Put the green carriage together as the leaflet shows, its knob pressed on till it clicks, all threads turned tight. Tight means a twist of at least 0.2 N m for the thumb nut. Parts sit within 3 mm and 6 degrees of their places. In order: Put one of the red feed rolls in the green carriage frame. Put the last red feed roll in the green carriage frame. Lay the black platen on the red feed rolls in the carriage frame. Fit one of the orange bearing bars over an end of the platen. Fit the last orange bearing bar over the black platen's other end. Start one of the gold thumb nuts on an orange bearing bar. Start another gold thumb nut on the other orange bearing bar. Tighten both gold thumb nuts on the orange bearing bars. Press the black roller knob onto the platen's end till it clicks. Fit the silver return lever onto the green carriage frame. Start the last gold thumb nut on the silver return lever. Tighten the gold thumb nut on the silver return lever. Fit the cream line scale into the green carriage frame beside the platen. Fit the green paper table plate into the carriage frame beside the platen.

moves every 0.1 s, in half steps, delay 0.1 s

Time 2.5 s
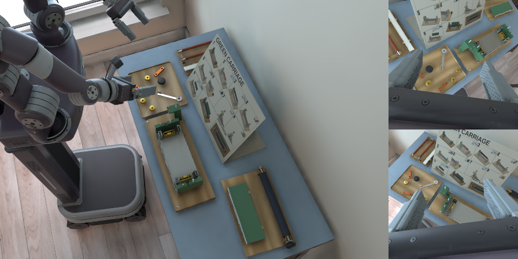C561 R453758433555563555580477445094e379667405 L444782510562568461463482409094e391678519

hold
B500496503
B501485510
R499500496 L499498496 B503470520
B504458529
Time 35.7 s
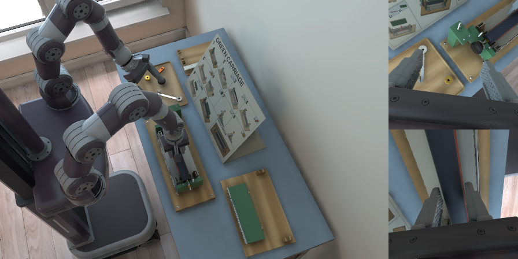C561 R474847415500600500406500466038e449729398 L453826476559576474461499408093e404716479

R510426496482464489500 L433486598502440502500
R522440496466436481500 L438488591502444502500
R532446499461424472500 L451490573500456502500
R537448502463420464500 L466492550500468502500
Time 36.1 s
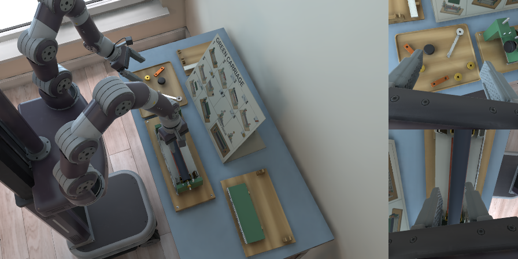C561 R478832415512598486422501437038e441720397 L439823496564577500501499400093e392712482

R535450504469424459500 L482496525502482502500
R532454507477430457500
R526464508484444464500
R517476505490462475500
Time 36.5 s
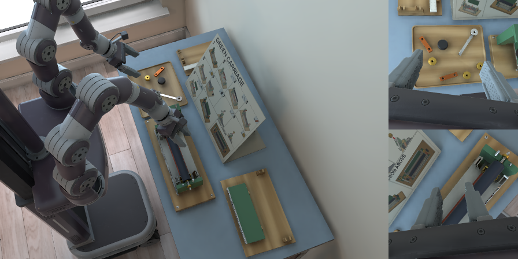C561 R485822416550585483466501406038e431717397 L436822501563577508512500401093e388712481

R509488503494482487500
L500498500
R500498500
hold
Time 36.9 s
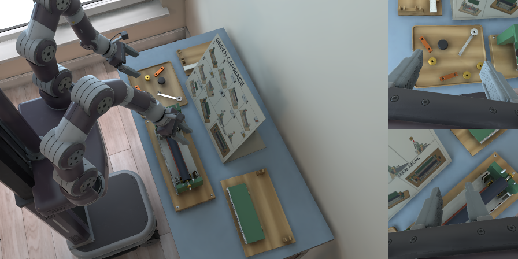C561 R487820417559580487478500402038e428717395 L436822502563577508512500401093e388711481

R499498494 L497502496500502500460
R506494475500498498500 L497524496500510500460
R516490453 L499548494502522502460
R524494435 L498562490503548506475
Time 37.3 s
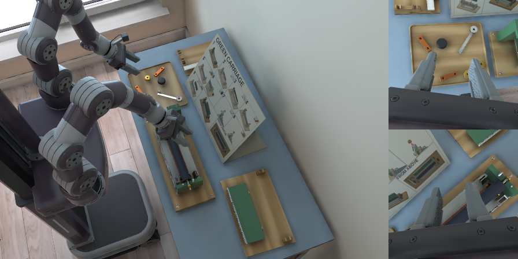C561 R488819414559579487479500402038e428717394 L436826501563577504507500400042e389713484

R524500427 L494564487504572510500
R520504438 L490562488506582511500
R513506455500502500500 L486558490506582511500
R506504475 L486552490506578511500
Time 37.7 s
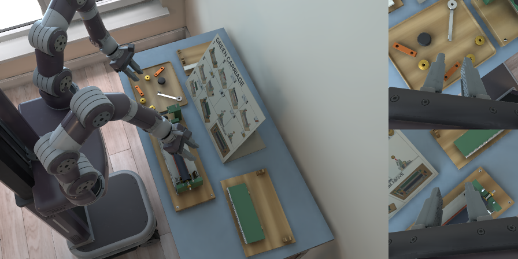C561 R493820400559580487479500402038e429716386 L435840499552582475454502411028e396724499

L487546492506572509500
L489532494503556508500
R498498498 L491520495503538506500
L493510495503520504500
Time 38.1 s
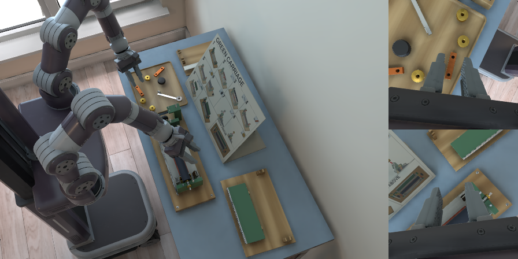C561 R494820399559580487478500402038e429716385 L433850498530586458418500442028e404733507

hold
hold
hold
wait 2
L500496498
